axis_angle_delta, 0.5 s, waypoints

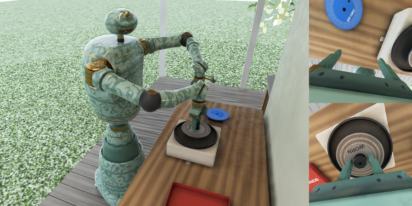R 527 -65 154, 0 1 -100, 16 99 1, 48. L 477 181 174, 0 0 -100, 0 -100 0, 110. Base. Camera 682 -1038 837, -33 80 -50, 93 37 0

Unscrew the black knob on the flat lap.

right position: 0.0 -0.1 0.0; rotation: 0.10 0.02 0.99 0.2; gripper: 0.0
left position: -0.1 0.0 0.0
base: 0.0 0.0 0.0
